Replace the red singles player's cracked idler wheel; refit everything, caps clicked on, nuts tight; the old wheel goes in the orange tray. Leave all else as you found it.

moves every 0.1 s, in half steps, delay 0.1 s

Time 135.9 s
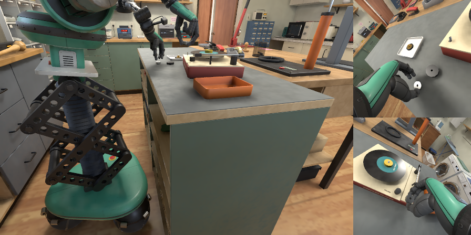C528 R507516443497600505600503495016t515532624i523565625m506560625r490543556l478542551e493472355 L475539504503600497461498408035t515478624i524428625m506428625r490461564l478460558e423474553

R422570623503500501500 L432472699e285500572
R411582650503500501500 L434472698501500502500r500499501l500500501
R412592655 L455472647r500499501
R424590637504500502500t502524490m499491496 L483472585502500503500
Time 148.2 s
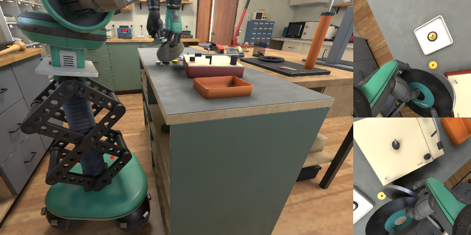C528 R491518485467572561534569437035t515521624i524571625m506571625r490540566l479539559e505472387 L477519509531572438532430436035t515478624i524428625m506428625r490460566l478461559e399478565

R497556499500500500500 L497556499i500501500e492514503
R502558499i500501500m500501500 L501556502e496516501
R502554499 L498554501i500499500
R499554498i500502500 L497552499
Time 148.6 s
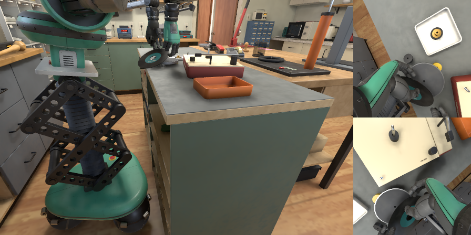C528 R490529485467572561534570437033t515522624i524570625m506571625r490540566l479539559e505475387 L477529509531572437532430436035t515478624i524429625m506428625r490460566l478461559e398480565

R499546498m500501500 L499546498
R499536498i500501500 L500536500
R502524499 L500526500
R500518500 L500520500
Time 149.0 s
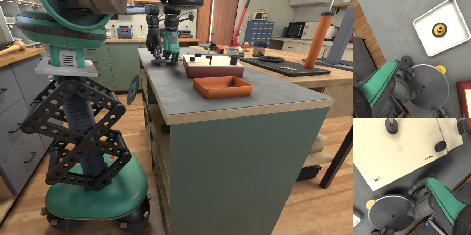C528 R490538485467572561534570437034t515522624i524571625m506572625r490540566l479539559e505479387 L477538509531572438532431436034t515478624i523430625m506429625r490460566l478461559e397484565

R502514499 L501518497
R502514499 L501520494i501494502m501496502
R502512499 L503518493i501492503m501494503
Li501490503m501491503
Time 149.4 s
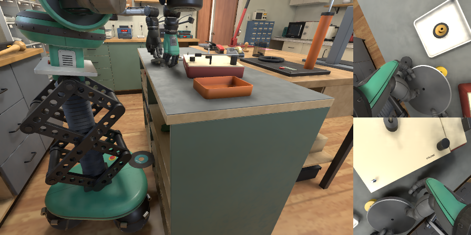C528 R490540485467571562535570437039t515518624i524572625m506572625r490540566l479539559e505481387 L477539510531573439532431435028t515478624i523435623m506434623r490460566l478461559e397485565

Rt500506500 Li501488503m501490503
Rt501507500 Li501486503m501488504
Rt501508500 Li502484503m501487504
Rt501509499 Li502483503m501486504
Rt501509499 Li502481503m501485504
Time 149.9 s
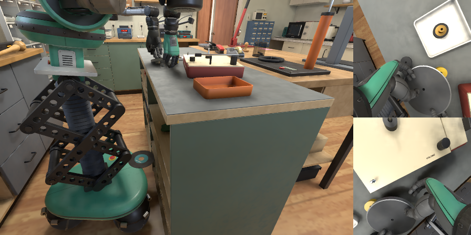C528 R490540485467571562534570438039t514517625i524572625m506572625r490540566l479539559e505481387 L477539510531573439532431435028t515478624i523435624m506434624r490460566l478461559e397484565

Rt501510499 Li502480502m501484504
Rt501510499 Li502479502m501483504
Rt501511499 Li502478502m502482504
R503506498 L502518496i502478502
R507506493496500501500t501511498 L500514500i502477502m502482504
